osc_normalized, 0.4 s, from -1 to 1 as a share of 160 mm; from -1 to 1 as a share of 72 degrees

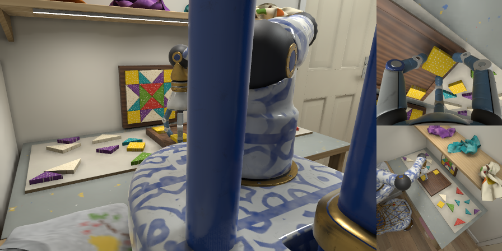R 477 -82 62, 0 0 -100, -5 100 0, 59, tips 0 -36 146, 33 19 147, -33 18 147. Base. Camera -238 275 339, 84 -45 -29, -47 -88 2

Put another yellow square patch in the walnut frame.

[-0.019, 0.007, -0.082, 0.000, 0.000, 0.009, 0.38, 0.000, 0.000, 0.000, 0.000, 0.000, 0.000, 0.000, 0.000, 0.000, 0.000, 0.000, 0.000]
